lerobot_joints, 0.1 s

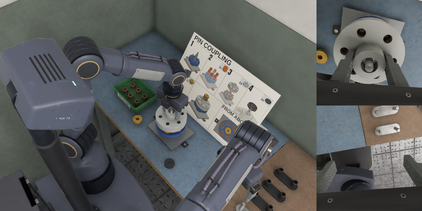R joints -10 -2 5 98 -19 89 17, 351 -230 276, 0 0 -100, 0 -100 0, 110. L joints -53 26 -44 106 -2 59 26, 411 137 128, 0 0 -100, 23 -97 0, 47. Torso joints 487. Base. Camera -32 -420 1133, 34 49 -80, 82 -57 0
{"right_j1.pos": -10.1, "right_j2.pos": -1.6, "right_j3.pos": 5.2, "right_j4.pos": 98.1, "right_j5.pos": -19.2, "right_j6.pos": 89.1, "right_j7.pos": 16.6, "right_grip.pos": 100, "left_j1.pos": -52.7, "left_j2.pos": 25.8, "left_j3.pos": -43.9, "left_j4.pos": 106.2, "left_j5.pos": -2.4, "left_j6.pos": 58.6, "left_j7.pos": 25.9, "left_grip.pos": 43, "t1.pos": 487.4, "forward.pos": 0.0, "left.pos": 0.0, "turn_left.pos": 0.0}

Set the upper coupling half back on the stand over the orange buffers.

{"right_j1.pos": -10.1, "right_j2.pos": -1.6, "right_j3.pos": 5.2, "right_j4.pos": 98.1, "right_j5.pos": -19.2, "right_j6.pos": 89.1, "right_j7.pos": 16.6, "right_grip.pos": 100, "left_j1.pos": -52.4, "left_j2.pos": 26.1, "left_j3.pos": -43.7, "left_j4.pos": 106.6, "left_j5.pos": -2.3, "left_j6.pos": 57.9, "left_j7.pos": 25.8, "left_grip.pos": 31, "t1.pos": 487.6, "forward.pos": 0.0, "left.pos": -0.1, "turn_left.pos": 0.0}
